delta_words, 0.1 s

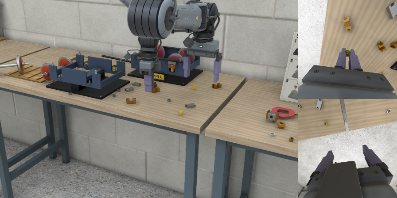R 176 428 1215, 0 100 0, 88 0 -48, 94. L -1 565 1454, 1 100 0, 33 0 94, 14. Base. Camera 638, 0 39 92, 100 0 0

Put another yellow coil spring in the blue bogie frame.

R right 0 L left 45 up 26 away 16 cw 1 close 3
